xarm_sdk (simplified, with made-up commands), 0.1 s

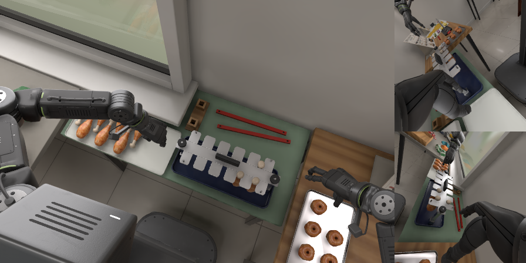R 409 -377 1033, 0 1 -100, 50 86 0, 81, tips 13 -11 103, 20 88 105, 5 90 105, -9 34 55, -18 33 50. L 386 126 935, 1 12 -99, 0 99 12, 18, tips 13 -18 105, 13 -61 106, 5 -37 62, -9 -34 55, -18 -33 50. Base. Camera 159 -131 1839, 32 15 -93, 38 -92 -2
right.set_servo_cartesian([409.4, -377.4, 1032.7, 179.8, -0.2, 149.7])
right.set_gripper_position(850)
right.move_thumb(12.5, -10.7, 103.0)
right.move_index(20.3, 88.2, 104.7)
right.move_middle(5.3, 89.9, 105.3)
right.move_ring(-8.5, 33.9, 55.4)
right.move_little(-18.3, 32.5, 49.9)
left.set_servo_cartesian([386.4, 126.3, 935.3, 172.9, 0.3, -179.8])
left.set_gripper_position(188)
left.move_thumb(12.7, -18.4, 104.8)
left.move_index(13.0, -60.8, 105.6)
left.move_middle(5.4, -36.9, 62.1)
left.move_ring(-8.6, -34.0, 55.2)
left.move_little(-18.3, -32.8, 49.9)
base.move(0.0, 0.0, 0.0)

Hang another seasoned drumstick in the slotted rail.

right.set_servo_cartesian([409.8, -377.7, 1032.5, 179.8, -0.2, 149.7])
right.move_thumb(12.5, -10.8, 103.0)
right.move_index(21.1, 89.6, 104.1)
right.move_middle(5.2, 90.1, 105.8)
right.move_ring(-8.6, 33.7, 54.9)
right.move_little(-17.7, 32.7, 49.2)
left.set_servo_cartesian([384.8, 176.3, 885.0, 170.4, 0.1, -179.8])
left.move_thumb(12.9, -18.1, 104.8)
left.move_index(12.9, -60.7, 105.6)
left.move_middle(5.6, -36.9, 61.9)
left.move_ring(-8.6, -33.4, 55.9)
left.move_little(-18.0, -33.0, 49.9)
